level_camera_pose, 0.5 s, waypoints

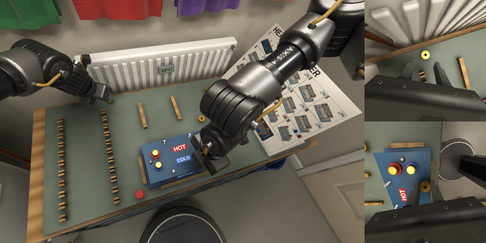R 121 523 148, 0 100 0, 50 0 -87, 26. L -232 553 390, 8 92 39, 98 0 -20, 46. Base. Camera 638, 10 87 48, 99 -12 0
R530631287500600500550500413026 L442638347508592539598500480046 B500500500

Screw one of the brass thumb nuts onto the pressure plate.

R530632287500600500599500489000
